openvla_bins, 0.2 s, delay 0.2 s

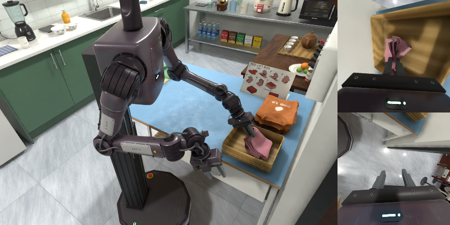R 187 243 885, 50 73 47, 84 -28 -47, 46. L 427 115 1163, 57 80 16, -56 25 79, 9. Base. Camera 1739, -6 -77 -63

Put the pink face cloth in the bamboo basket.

128 128 128 128 128 128 107 121 130 137 131 125 131 11 128 128 128
